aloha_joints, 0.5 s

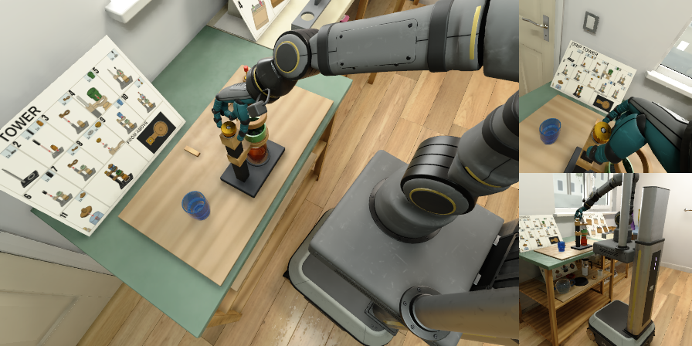R joints -6 -14 4 132 32 26 -9, 416 130 1018, -3 38 -93, 100 2 -3, 27, tips 12 12 105, 13 67 105, 5 36 62. Torso joints 524. Base. Camera 137 320 1486, 33 -29 -90, -77 -64 -8
[-0.100, -0.238, 0.063, 2.305, 0.563, 0.448, -0.154, 0.33, 0.012, 0.012, 0.105, 0.013, 0.067, 0.105, 0.005, 0.036, 0.062, 0.524, 0.000, 0.000, 0.000]

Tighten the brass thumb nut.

[-0.125, 0.390, -0.337, 1.886, 1.237, 1.477, -1.067, 0.33, 0.012, 0.012, 0.105, 0.013, 0.067, 0.105, 0.005, 0.037, 0.062, 0.524, 0.000, 0.000, 0.000]
